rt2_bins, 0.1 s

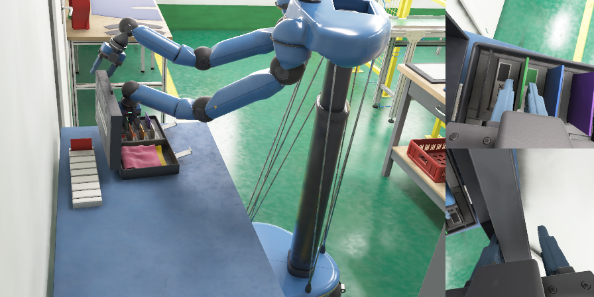R 809 -43 267, 47 23 -85, 77 37 52, 52. L 707 -62 58, 22 -45 -87, -89 -45 0, 20. Base. Camera 138 1868 1102, 7 -86 -50, -99 -12 8

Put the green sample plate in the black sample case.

0 128 128 128 128 128 128 115 127 129 131 128 128 128 200 128 128 128
